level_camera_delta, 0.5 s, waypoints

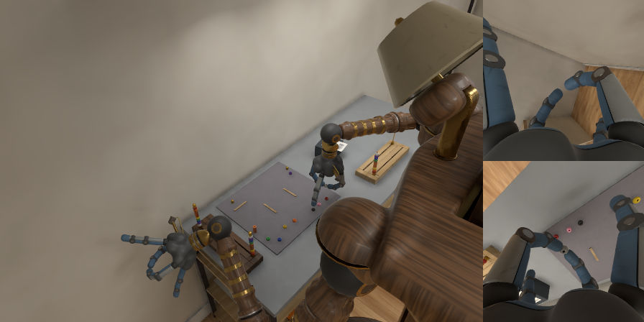R 268 1047 1062, -1 100 0, -81 -1 59, 12, tips 0 -15 162, 115 0 177, 0 16 162, -120 0 176. L -411 957 637, -90 36 -26, -16 28 95, 12, tips 0 16 163, 144 0 159, 0 -16 163, -143 0 160. Base. Camera 2023, -6 63 77, 100 10 0

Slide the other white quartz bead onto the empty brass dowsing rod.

R589475581500523499488t500504497i500500500m500493496r504500501 L500500500t500500500i502500498m500500499r496500496 B500500500
